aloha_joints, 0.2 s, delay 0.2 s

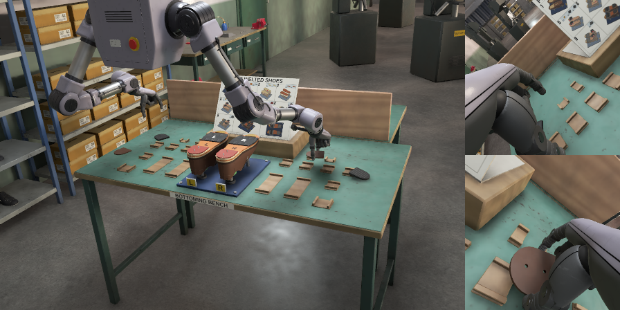R joints 6 25 66 38 -38 -20, 483 -470 53, 1 0 -100, 100 4 1, 46, tips 15 6 124, 24 90 126, 5 43 68, -12 41 60, -27 38 54. L joints -38 15 135 10 -50 0, 307 290 220, 16 1 -99, -97 19 -15, 57, tips 15 3 124, 25 -95 125, 5 -43 74, -11 -40 66, -27 -38 60. Torso joints 662. Base. Camera -1172 -1135 837, 76 51 -40, 53 -85 -7
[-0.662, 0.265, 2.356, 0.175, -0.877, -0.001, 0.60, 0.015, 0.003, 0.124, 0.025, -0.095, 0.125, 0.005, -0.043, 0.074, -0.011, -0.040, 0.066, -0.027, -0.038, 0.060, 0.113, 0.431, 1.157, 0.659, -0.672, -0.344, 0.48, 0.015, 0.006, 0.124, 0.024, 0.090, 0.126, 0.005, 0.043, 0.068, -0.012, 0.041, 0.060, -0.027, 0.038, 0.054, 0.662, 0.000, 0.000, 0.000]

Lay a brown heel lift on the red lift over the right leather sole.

[-0.653, 0.258, 2.355, 0.178, -0.880, -0.007, 0.60, 0.015, 0.003, 0.124, 0.025, -0.096, 0.125, 0.005, -0.044, 0.074, -0.011, -0.040, 0.066, -0.027, -0.038, 0.059, 0.121, 0.431, 1.151, 0.660, -0.670, -0.348, 0.32, 0.016, 0.011, 0.124, 0.024, 0.085, 0.126, 0.005, 0.043, 0.068, -0.011, 0.041, 0.060, -0.027, 0.038, 0.054, 0.663, -0.069, 0.062, -0.144]
